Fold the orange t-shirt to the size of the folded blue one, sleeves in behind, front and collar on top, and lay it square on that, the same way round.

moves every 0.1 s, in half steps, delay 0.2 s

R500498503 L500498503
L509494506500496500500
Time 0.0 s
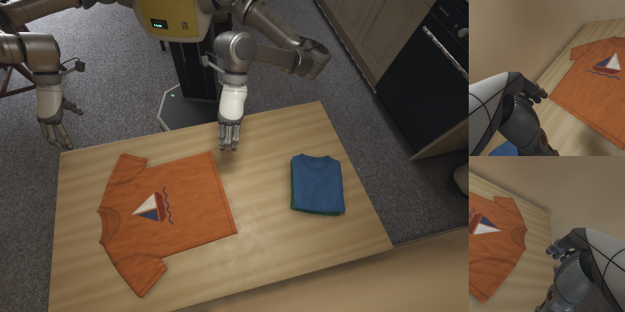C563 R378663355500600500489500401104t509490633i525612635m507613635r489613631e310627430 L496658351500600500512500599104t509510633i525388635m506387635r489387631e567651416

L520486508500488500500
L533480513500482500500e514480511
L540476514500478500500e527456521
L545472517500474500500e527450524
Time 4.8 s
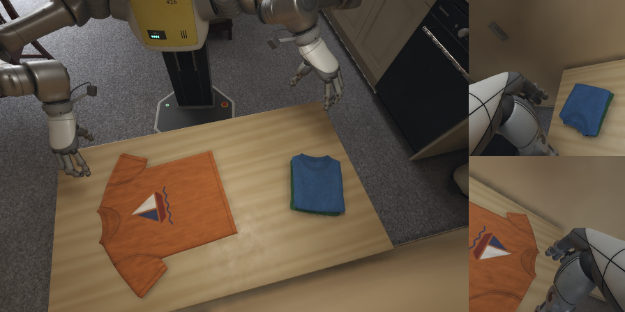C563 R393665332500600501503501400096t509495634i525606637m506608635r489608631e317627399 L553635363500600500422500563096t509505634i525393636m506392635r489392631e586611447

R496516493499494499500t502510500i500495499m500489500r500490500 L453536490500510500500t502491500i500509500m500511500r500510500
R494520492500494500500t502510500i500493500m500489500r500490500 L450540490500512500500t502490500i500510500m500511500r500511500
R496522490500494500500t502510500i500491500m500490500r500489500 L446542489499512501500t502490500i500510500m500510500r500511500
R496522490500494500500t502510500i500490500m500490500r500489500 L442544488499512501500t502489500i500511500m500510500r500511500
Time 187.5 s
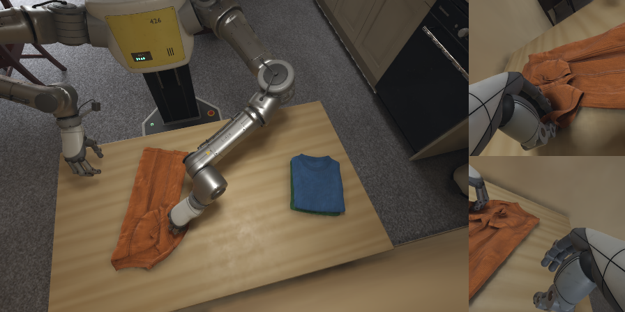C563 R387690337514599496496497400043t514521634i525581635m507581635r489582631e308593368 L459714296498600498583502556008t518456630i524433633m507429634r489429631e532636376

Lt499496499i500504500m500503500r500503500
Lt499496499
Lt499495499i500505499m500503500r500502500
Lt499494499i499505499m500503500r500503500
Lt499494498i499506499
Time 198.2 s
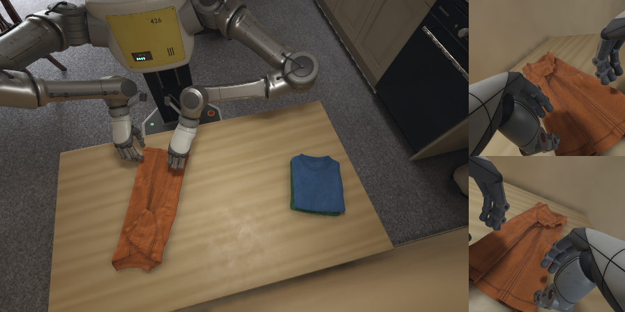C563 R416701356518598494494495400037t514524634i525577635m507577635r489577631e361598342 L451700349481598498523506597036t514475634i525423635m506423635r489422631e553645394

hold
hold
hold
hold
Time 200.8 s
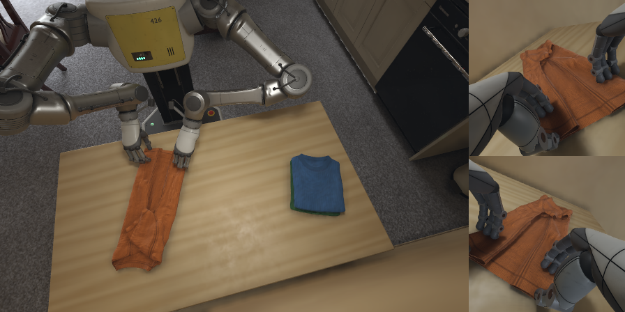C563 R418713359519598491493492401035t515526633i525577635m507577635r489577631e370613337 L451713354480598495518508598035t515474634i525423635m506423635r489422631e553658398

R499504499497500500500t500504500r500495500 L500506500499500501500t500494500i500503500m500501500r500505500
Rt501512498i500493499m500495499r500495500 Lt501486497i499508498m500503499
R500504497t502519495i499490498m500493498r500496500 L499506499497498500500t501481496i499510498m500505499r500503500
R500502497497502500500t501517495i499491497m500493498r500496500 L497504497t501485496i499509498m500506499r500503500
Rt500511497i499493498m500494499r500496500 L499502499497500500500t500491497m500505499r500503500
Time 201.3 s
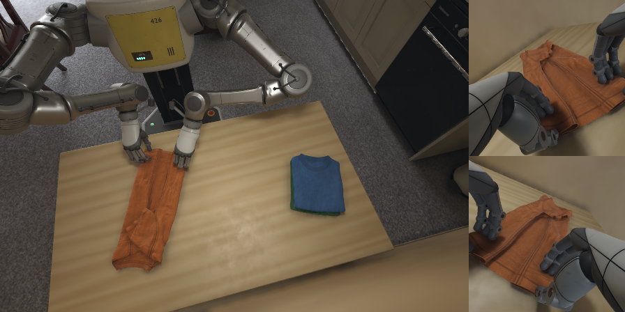C563 R418713358519598490493491401023t516533633i525572635m507574635r489572631e370613337 L451713354480598495518509598022t516465632i524429634m506424634r489427631e553659398

R499500501497500500500t499505499 L500500503497500500500t499495499i500504500m500505500r500503500
R499500501496500501500t499504500i500496500m500496500r500497500 L500500503t499496500i500504500m500504500r500503500
Rt499504499i500495499m500496499r500497500 L500502500499500501500t499496499i500504499m500504500r500503500
R500500500497500500500t499505498i500494499m499495499r500497500 L499502499497500500500t499494499i500505499m500505500r500504500
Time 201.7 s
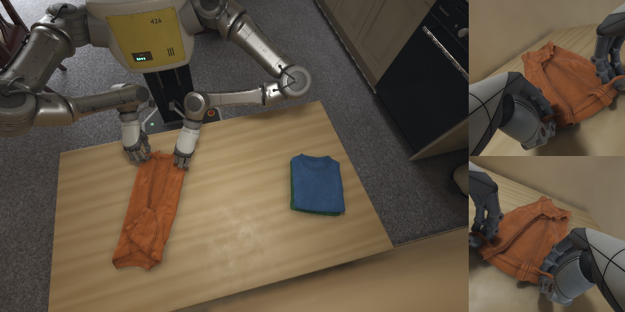C563 R418713358518598488493489401005t518545630i524565633m507568634r489568631e371614337 L451713354480598493517511598006t518455630i524435633m506430634r489431631e553660398

Rt499506498r500497500 L499502501497498500500t499494498
Rt499506499 L499502501t499494498i500505499m500504499r500503500
Rt499507498i499494498m500496499r500498500 Lt500493497i499507498m500505499r500503500
Rt500507497i499493498r500498500 Lt500493498
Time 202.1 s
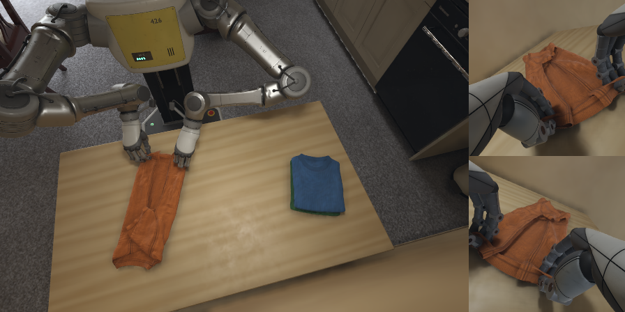C563 R418713357518597486493487401003t518546630i524564634m506566634r489564631e373615337 L451713353479597491516513598003t518454630i524436634m507433634r489435631e553661399

R499500499t500507497m500495499 Lt500493497
Rt500507497 L499502499t500492497
Rt500508498r500499500 Lt500492497i499507498m499504499r500501500
R499500499t500508497i500492498r500499500 Lt500492497
Rt500509497m500496499 Lt500491497
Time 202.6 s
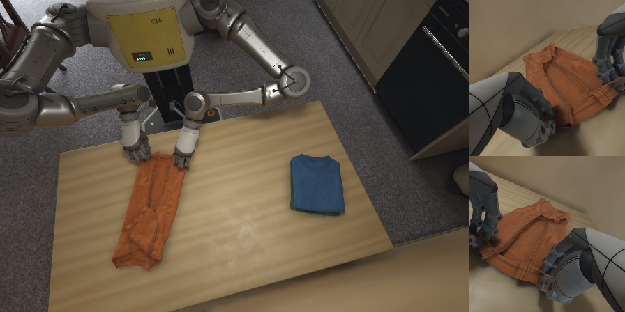C563 R418713357518597486493487401002t518546631i524564634m506564634r489562631e372615337 L451713353479597491516513598002t518454631i524437634m507435634r489437631e553662399

Rt500509497m500495499r500498500 Lt500491497i500508497r500501500
Rt500510497i499491497 Lt500491497
Rt500510496 Lt500491496m500504499
Rt500511496m500495498r500499500 Lt500491496
Rt500511496r500499500 Lt500490496
Rt500511496 Lt500490497
Rt500511496i498491497m500494498 Lt500490496
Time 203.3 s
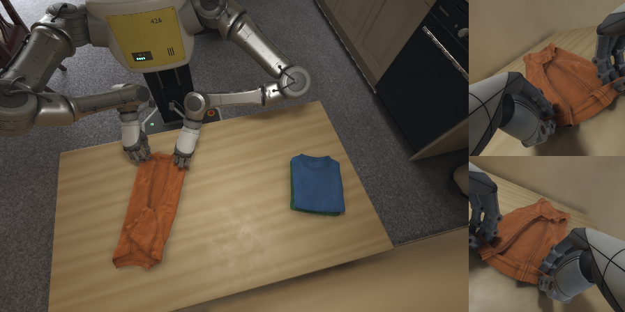C563 R418713357518597486493487401001t518546632i525563635m506563635r489560632e372614337 L451713353479597491516513598001t518454631i525437634m506436634r489439631e553661399

Rt500511496 Lt500490496r500501500
Rt500511496r500499500 Lt500490496
Rt500511496i499490497 Lt500490496
Rt500511496 Lt500490496
Rt500512496 Lt500490496
Rt501512495i499490496m500494498r500499500 Lt500490496
R500498500t501512495 L499498499503500500500t500490496
R499486496504500499500t501512495 L497486494504502499500t500490496
R499476493507498499500t501513495 L497476492507502499500t500490496
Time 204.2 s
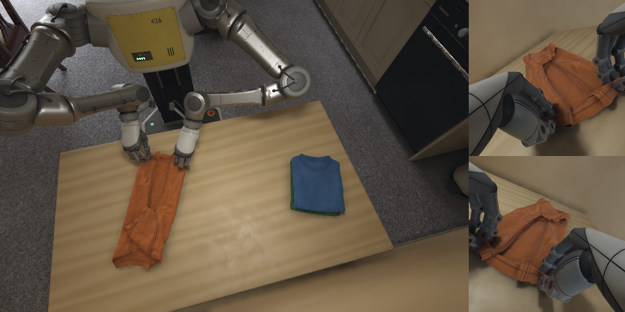C563 R418713357518597486493487401001t518545632i524563635m507563635r489559632e372614337 L451713353479597491516513598001t518454631i525437634m506436634r489440631e553661399

R497470492506498500500t501513495 L496470490507502499500t500490496
R497470489506498500500t501513495m499493497r500499500e470452513 L497468489504500499500t500490496
R499468487t501513495 L499468487503500500500t500490496i498508498
R497468486503500500500t501513495 L497468486503500500500t500490496e497460486
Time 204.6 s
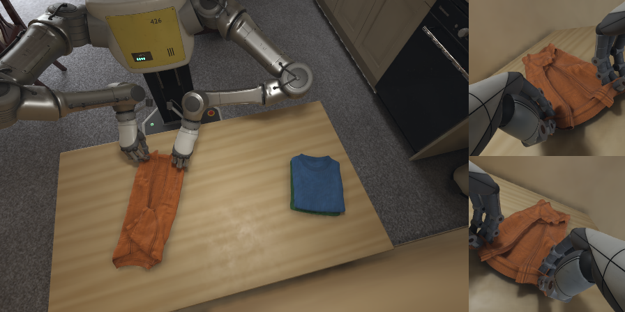C563 R418708355518598490493491401001t518545632i525562635m507563635r489558632e367608338 L451709351480598496518508598001t518454631i525437634m506437634r489440631e553656396

R497468483t501513495 L497466483t500490496m500504499
R496468479501500499500t501513495 L497466480501500499500t500489496i499509497r500501500
R497466477t501513495 L497468477t500489496
R497466477t501513495 L496466476t500489496m500504499
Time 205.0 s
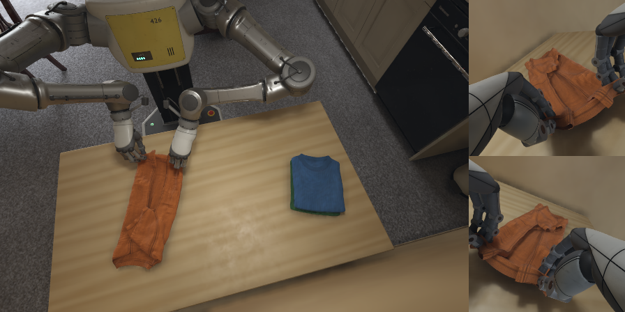C563 R418702351519598493494494400001t518545632i525562635m506562635r489557632e361598342 L450702347480598498518506598000t518454631i524438635m506437634r489440631e552648393

R496466476501500501500t501513495 L494466475500502500500t500488496i499509497r500501500
R496468473503500500500t501513495 L494466475503502500500t500488496
R496468470t501513495 L494466472t501488495
R496466470t501513495 L496466470t501488495i498510496m500505498r500501500
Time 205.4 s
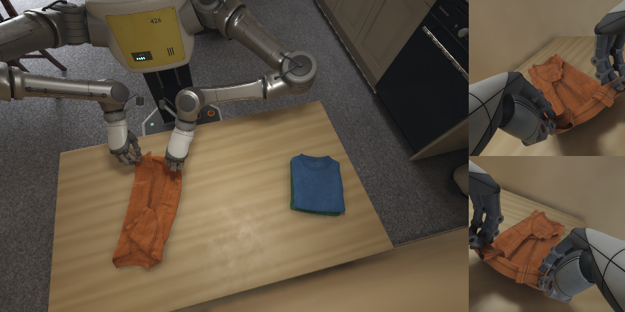C563 R417694346518598494494495400001t518545632i525562635m506562635r489557632e353591346 L449695341480598499519505598000t518454632i525438635m506437635r489441631e551641391

R496466470t501513495 L496468467t501488495
R496468467t501513495e470476521 L496466467500500500500t501488495
R496470465503498500500t501513495e472478523 L494468466t501488495
R494468463t501513495 L496468465501500499500t501488495
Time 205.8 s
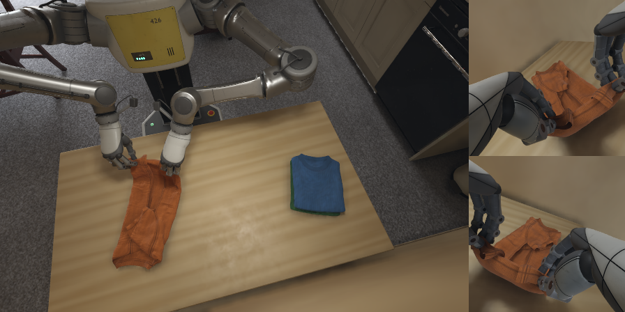C563 R416687338519598494494495400001t518545632i525562635m506562635r489557632e345585351 L448688334480598500519504598000t518454632i524438635m506438635r489442631e548635388

R494468463t501513495 L494468463503500500500t501488495e480466486
R494470463503500500500t501513495 L494468463503500500500t501488495
R494470460t501513495 L494470460t501488495
R494472458503500500500t501513495 L494474458501500499500t501488495
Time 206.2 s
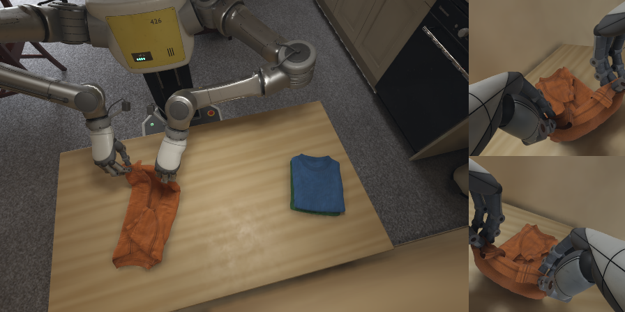C563 R415681330519598496495497400001t518545632i525562635m506562635r489557632e338581356 L447681326481598502519502598000t518454632i524438635m506438635r489442631e545628385

R494480455504500499500t501513495e487498504 L496480456503500500500t501488495
R494484455t501513495 L494482455503502500500t501488495
R494486455503498500500t501513495 L494484455503502500500t501488495
R494488455503498500500t501513495 L494488455503500497500t501488495
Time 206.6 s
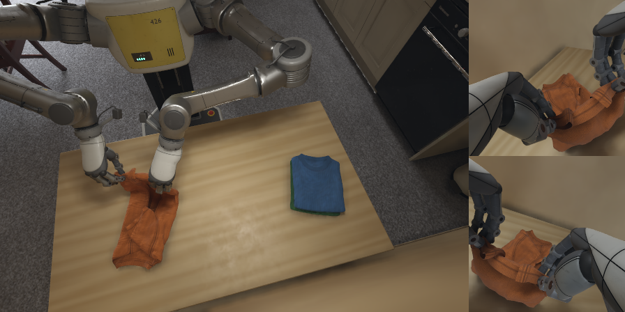C563 R414676320519598499495501400001t518545632i525562635m506562635r489557632e334579359 L446676316481598505519499598000t518454632i524438635m506438635r489442631e540623382

R496492453504500499500t501513495 L494494455503500497500t501488495
R496500453504500499500t501513495 L493500453503500500500t501488495
R496508453t501513495 L494506452503500500500t501488495e465500479
R496512453503500500500t501513495 L494512455503500500500t501487495
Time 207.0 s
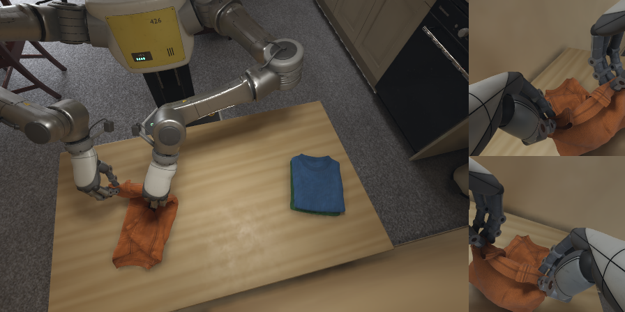C563 R413674310519598503495504400001t518545632i525562635m506562635r489557632e332581359 L445675306482598508520496598000t518454632i524438635m506438635r489442631e534620378

R494516458503500500500t501513495 L496516459501500499500t501487495
R496518462501498499500t501513495 L496520462501500499500t501487495
R496522465501498499500t501513495e513522482 L496522465503500500500t501487495
R496526465503500500500t501513495 L497524466t501487495
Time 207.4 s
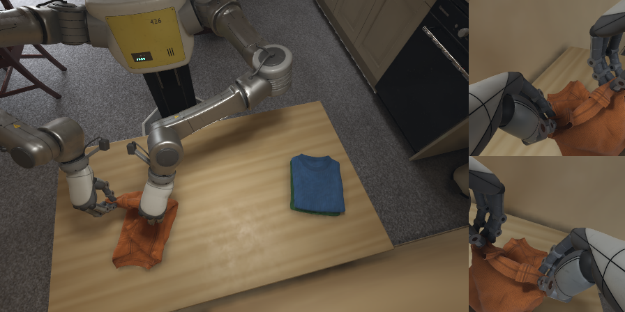C563 R412678299519598506496507400001t518545632i525562635m506562635r489557632e333585356 L443678295483598511520493598000t518454632i524438635m506438635r489442631e527621374

R497528469t501513495 L498528467500500500500t501487494
R497530472501500499500t501513495 L498530470501500499500t501487494
R497528472501500499500t501513495 L496530473t501487494i499511496
R497528472503500500500t501513495 L496528473501500499500t501487495
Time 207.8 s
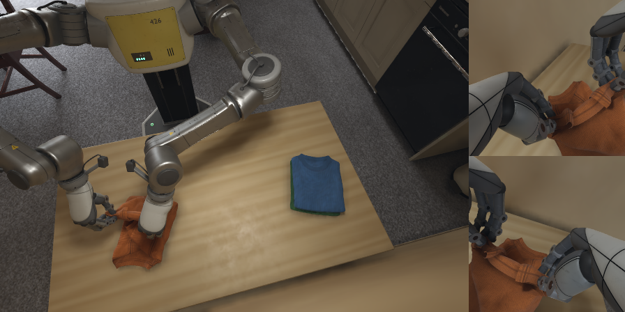C563 R411684292519598508497509400001t518545632i525562635m506562635r489557632e335590352 L442684287483598513521490597000t518454632i524438635m506438635r489442631e520625370

R497528475503500500500t501513495 L497528475503502500500t501487495
R498528476503498500500t501513495 L497528477503502500500t501487495
R500526477t501513495 L497526477501500499500t501487495
R498526479501500499500t501513495 L498526479501500499500t501487494
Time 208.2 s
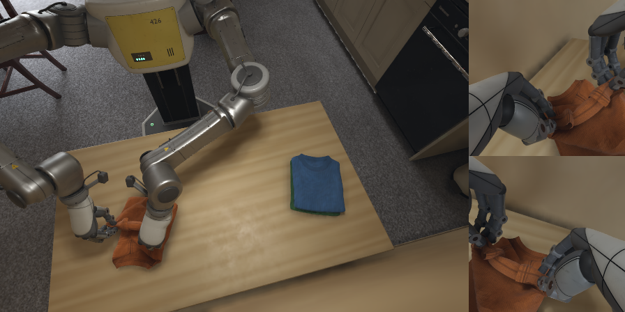C563 R410691285519597511497512401001t518545632i525562635m506562635r489557632e336596348 L441691281484597516522488597000t518454632i524438635m506438635r489442631e513630367

R498524479t501513495 L498524479t501487494m500505498
R497522480500500500500t501513495 L498522482t501487494
R498520482t501513495 L498522482t501487495
R500520483t501513495 L498520482t501487495
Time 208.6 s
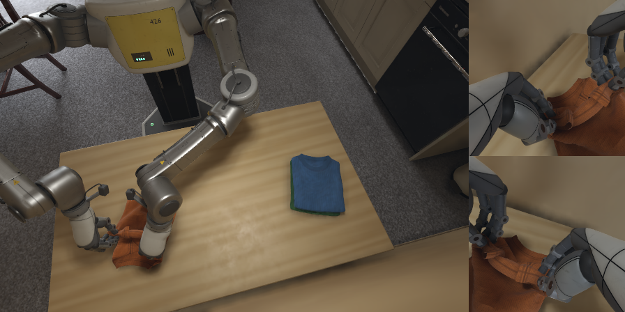C563 R409697280520597513498513401001t518545632i525562635m506562635r489557632e338602346 L441697276484597518522486597000t518454632i524438635m506438635r489442631e506634365

R499518484t501513495 L499518484t501487495
R499516487t501513495 L500514489t501487495
R500506494t501513495 L500508497t501487495
Rt501513495 Lt501487494
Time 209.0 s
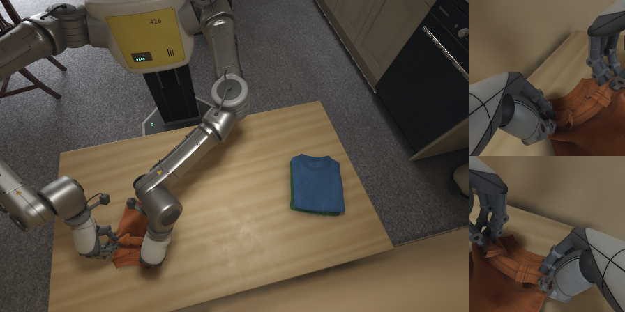C563 R409702275520597513498514401001t518545632i525562635m506562635r489557632e339607344 L440702271484597517522486597000t518454632i524438635m506438635r489442631e500638364

Rt501513495 L501496504500500500500t501487494
Rt501513495 Lt501487494
Rt501513495 Lt501487495
Rt501513495 Lt501487495
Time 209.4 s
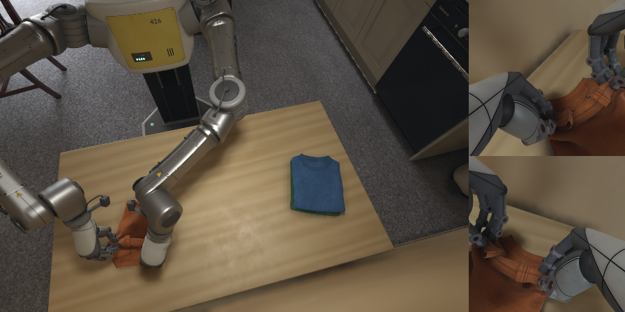C563 R409702275520597513498513401001t518545632i525562635m506562635r489557632e340608343 L440703271484597517522486597000t518454632i524438635m506438635r489442631e498639364

Rt501513495 Lt501487495
R504496504t501513495 L503496506t501487495
Rt501513495 Lt501487495
Rt501513495 L503498506t501487495
Rt501513495 Lt501487495
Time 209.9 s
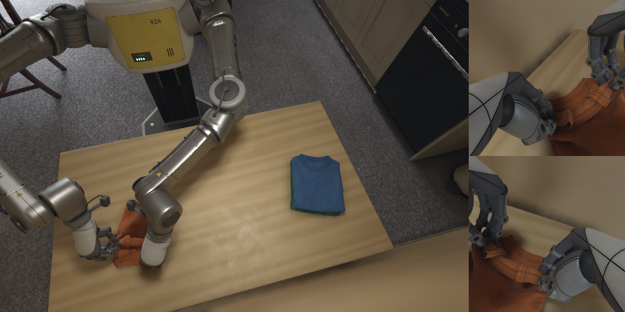C563 R409702275520597513498513401001t518545632i525562635m506562635r489557632e340608343 L440703271485597517522486597000t518454632i524438635m506438635r489442631e498639364

Rt501513495 Lt501487494
Rt501513495 Lt501487494
Rt501513495 Lt501487494r500501500
Rt501513495 Lt501487495
Rt501513495 Lt501487495
Rt501513495 Lt501487495
Rt501513495 Lt501487495
Rt501513495 Lt501487495
Rt501513495 Lt501487495
Rt501513495 Lt501487494
Rt501513495 Lt501487494
Rt501513495 Lt501487495
Rt501513495 Lt501487495
Rt501513495 Lt501487495
Rt501513495 Lt501487495
Rt501513495 Lt501487495
Rt501513495 Lt501487495
Rt501513495 Lt501487494
Rt501513495 Lt501487494
Rt501513495 Lt501487494
Rt501513495 Lt501487495
Rt501513495 Lt501487495
Rt501513495 Lt501487495
Rt501513495 Lt501487495
Rt501513495 Lt501487495
Rt501513495 Lt501487495
Rt501513495 Lt501487494
Rt501513495 Lt501487494
Rt501513495 Lt501487495
Rt501513495 Lt501487495
Rt501513495 Lt501487495
Rt501513495 Lt501487495
Rt501513495 Lt501487495
Rt501513495 Lt501487495
R501502501t501513495 L501502501t501487494
R501508499t501513495 L501506499t501487494e480504497
R501510499t501513495 L500508500t501487494
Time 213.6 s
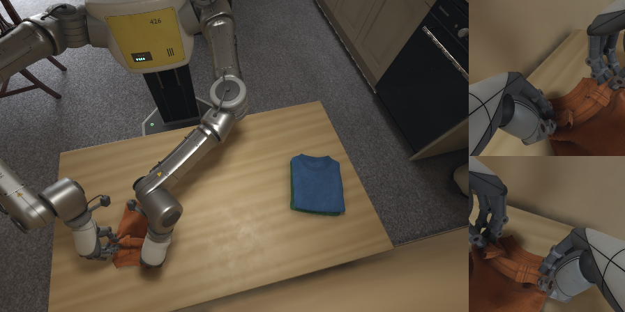C563 R409702275520597513498513401001t518545632i525562635m506562635r489557632e340608343 L440703271484597517522486597000t518454632i524438635m506438635r489443631e498639364

R500506500t501513495 L500506500t501487495
R500502500t500506498i499496499m500500499r500505500 L500506503t500494497i499504498m500499499r500494501
R500502500t497490501i500509500m500510500r500516500 L500502503t497511501i500491500m500489500r500484501
R500502500499500501500t496477502i500518501m500518501r500521500 L503500500497500500500t496524502i500482501m500482501r500480500
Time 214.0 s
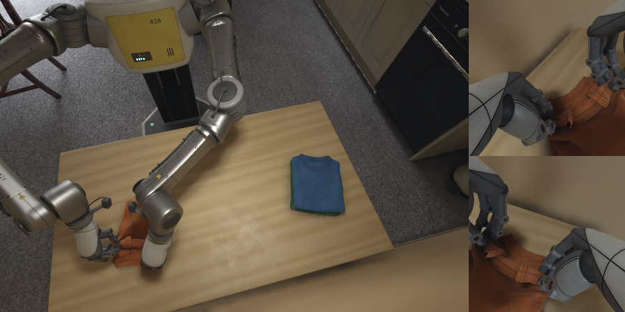C563 R409705274520597513498513401001t518545632i525562635m506562635r489557632e340610343 L440705270485597518522486597000t518454632i524438635m506438635r489443631e497639364

R500500497496500501500t496475501i501519500m500516500r500514499 L501500499496498501500t496525502i501481501m500484501r500487499
R501498496494502500500t497484501i500511500m500510500r500510499 L501500499496498501500m500490501r500489499
R501498496t499494500 L501498496496500501500t499506500i500496500r500494500
R500498494496500501500t500499500 L501496496496500501500m500499500
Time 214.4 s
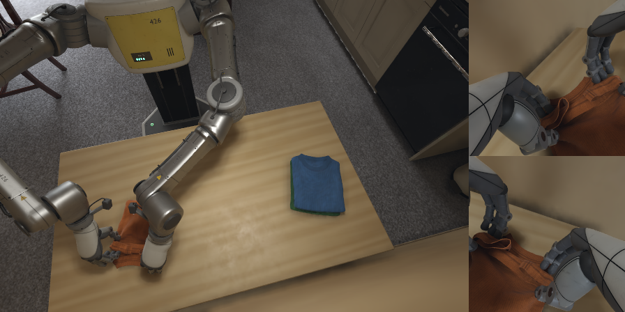C563 R409705273519597511498512401037t514525634i525578636m506578636r489577631e341610342 L440706269484597516521487597036t515474634i525422636m506422635r489424632e497640364

R500498494494500500500 L501496496494498500500
R501496496494502500500 L501498496494498500500
R501496496496502501500e514498497 L501498496496500501500
R501496496496500501500 L500496497496500501500
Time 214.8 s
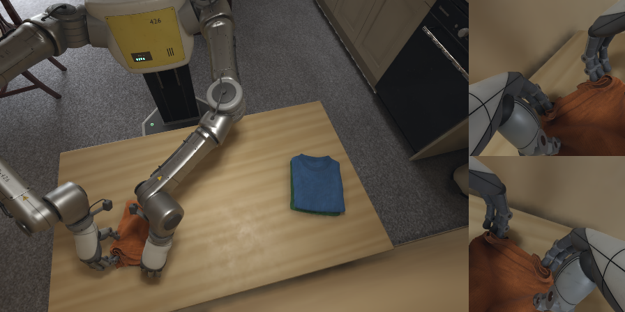C563 R408706271520598508497509400046t513520634i524582635m506582635r489582631e342610342 L440706267483598513521491597046t514480634i525418636m506418635r489418631e496641364

R500496497494500500500 L500496497496498501500
R499494499494502500500 L500494500496498501500
R499494499 L500494500494500500500
R501494501497500500500 L501494501496500501500
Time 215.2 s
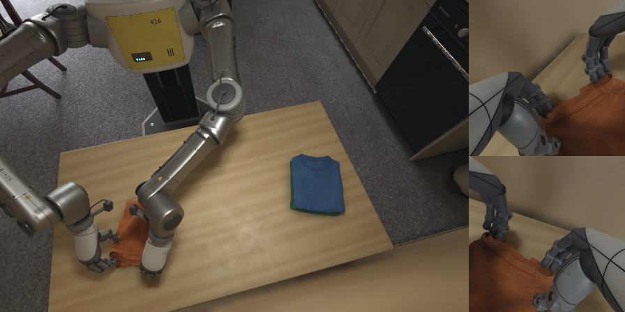C563 R408705270519598504496505400046t513520634i524582635m506582635r489582631e343608342 L440705266483598510520494598046t514480634i525418636m506418635r489418631e496642364

R501496501
hold
hold
hold
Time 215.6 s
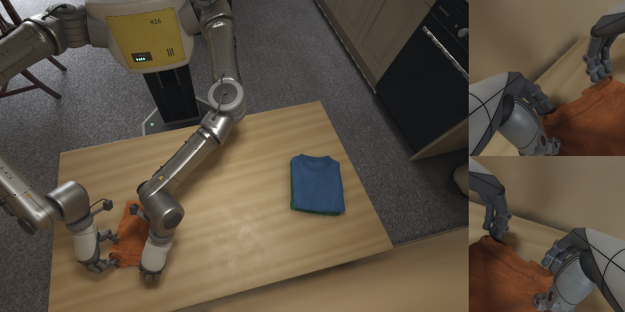C563 R408705269520598502496503400046t513520634i524582635m506582635r489582631e343608342 L440705265482598507520496598046t514480634i525418636m506418635r489418631e497642364

hold
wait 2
R503498503500500503500t500497500i500503500m500503500r500503500 L501498504499500499500t500502500i500498500m500497500r500497500
R503498503499500504500t499494500i500506500m500507500r500507500 L499498504499500496500t499506500i500494500m500494500r500493500
R504498501t499491500i500509500m500509500r500510500 Lt499509500i500491500m500491500r500491500
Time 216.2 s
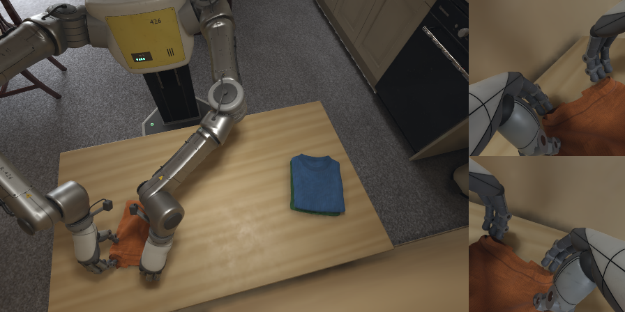C563 R408705269519598502496503400046t513519634i524582635m506582635r489582631e343608342 L439705265482598507520496598046t514480634i525418636m506418635r489418631e497642364

R504500501t499491500i500509500m500509500r500509500 L497498503t498509500i500491500m500491500r500491500
R504502499501500501500 L497500500
R504504499 L497504500
R504506499503500500500 L497506500501500499500
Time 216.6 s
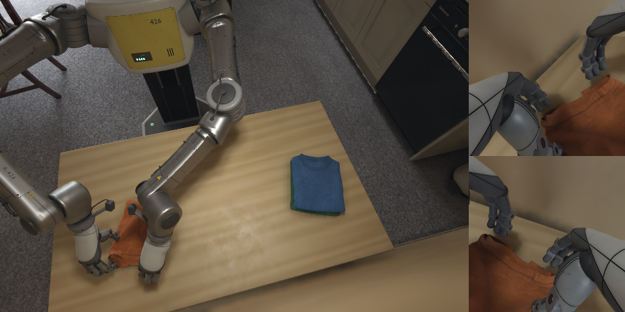C563 R409705269518598502496503400066t512510634i524592635m506592635r489593631e345608342 L439705265484598507520496598065t512490634i525408636m506408635r489407632e496642364

R501508499 L499508501503500500500
R500512500503500500500 L501512501503500500500
R501514501 L503514503
R501514501503500500500 L501514504501502499500
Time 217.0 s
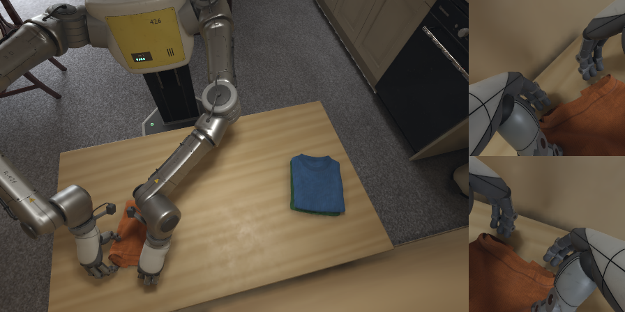C563 R409707268517598504496505400069t512508634i524593635m506594635r489594631e346610341 L438707264484598509520495598068t512491634i525407636m506407635r489406632e493643364

R500514503 L501514504503500500500
R501512504501500499500 L501514504503500500500
R501510504 L501510504
R501508501 L501506504
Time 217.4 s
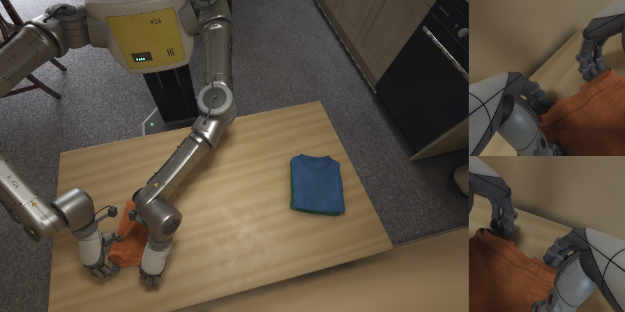C563 R409711268517598506496507400069t512508634i524593635m506594635r489594631e346613340 L438711264484598511520493598068t512491634i525407636m506407635r489406632e490645364

R501504501 L501504504
hold
hold
hold
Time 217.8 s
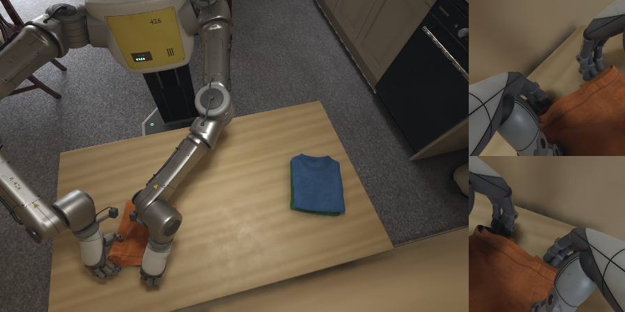C563 R409712268518598507496507400069t512508634i524593635m506594635r489594631e346614340 L438712264484598511521493598069t512492634i525407636m507407635r489406632e487646364

Lm500498501
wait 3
Rt500501500
hold
Lm499497501
hold
Lt500499500
L501502507m500496500
hold
Lt500499500
hold
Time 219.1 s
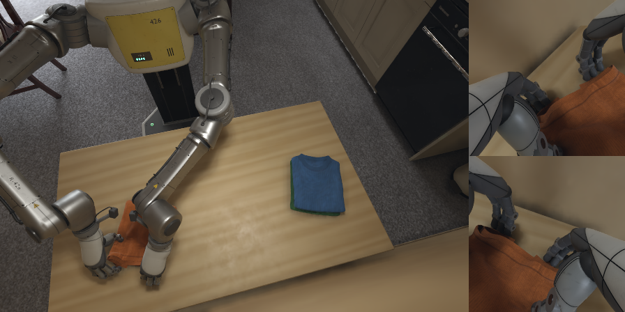C563 R409712268518598507496507400069t512508634i524593635m506594635r489594631e346615340 L438713264484598511521493598069t512492634i525407636m506407635r489406632e488646364

Lm500497501
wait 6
Lm499496502
hold
hold
Lm500496501
hold
hold
hold
Lm500495500
hold
Lt500499501
hold
hold
R501500501501498501500t500502500i500498500m500499500r500498500 L501502504503500500500t500501500i500501500m500498501r500501500
R503502503503498500500t500504500r500496500 L500502506504500499500t500499499i500503500m500503500r500504500
R501502504503500500500t501511500i500494500m500497500r500494500 L500504508i500504500m500504500
